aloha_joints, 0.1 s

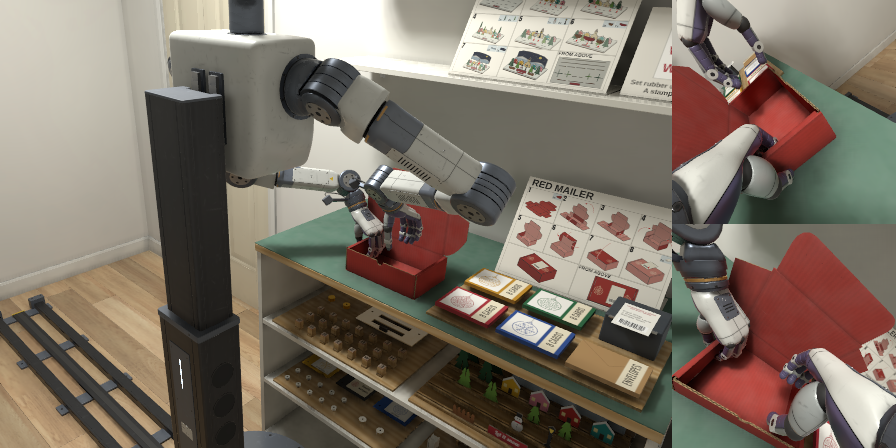R joints 40 53 -86 126 6 -72 86, 407 -170 987, 1 0 -100, 100 1 1, 49, tips 15 14 124, 21 79 125, 4 79 125, -12 79 122, -27 81 109. L joints 27 11 -50 71 -120 63 117, 457 -30 880, -1 0 -100, 7 100 0, 4, tips 16 -41 123, 20 -60 125, 4 -60 125, -13 -59 121, -27 -57 109. Torso joints 925. Base. Camera -675 -896 1590, 69 60 -40, 67 -74 4
[0.475, 0.186, -0.866, 1.242, -2.090, 1.104, 2.040, 0.04, 0.016, -0.041, 0.123, 0.020, -0.060, 0.125, 0.004, -0.060, 0.125, -0.013, -0.059, 0.121, -0.027, -0.057, 0.109, 0.704, 0.927, -1.509, 2.191, 0.103, -1.261, 1.494, 0.52, 0.015, 0.014, 0.124, 0.021, 0.079, 0.125, 0.004, 0.079, 0.125, -0.012, 0.079, 0.122, -0.027, 0.081, 0.109, 0.925, 0.000, 0.000, 0.000]

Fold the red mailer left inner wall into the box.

[0.473, 0.189, -0.866, 1.247, -2.092, 1.103, 2.042, 0.00, 0.016, -0.046, 0.122, 0.020, -0.057, 0.124, 0.004, -0.058, 0.125, -0.013, -0.059, 0.121, -0.027, -0.057, 0.109, 0.703, 0.926, -1.509, 2.191, 0.101, -1.263, 1.496, 0.51, 0.015, 0.014, 0.124, 0.021, 0.078, 0.125, 0.004, 0.079, 0.125, -0.012, 0.079, 0.122, -0.027, 0.081, 0.109, 0.925, 0.000, 0.000, 0.000]
